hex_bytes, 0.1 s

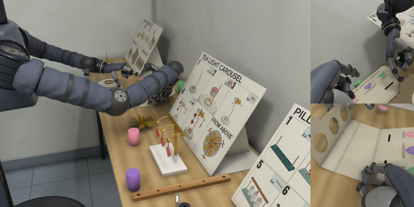R -26 559 1184, -37 91 -19, -7 18 98, 0, tips 33 78 95, 28 110 121, 5 41 64, -10 38 59, -22 37 55. L -130 495 1331, 64 76 -11, -74 65 14, 73, tips 15 13 122, 15 -106 124, 6 -44 74, -10 -40 66, -22 -39 60. Base. Camera 1355, -1 42 91, 100 2 0

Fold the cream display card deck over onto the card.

800800800800800800FFF80080080080C80A7FF800800800800800800800800800800800800800800800402800800800800800800800800800800800800800800800800800800
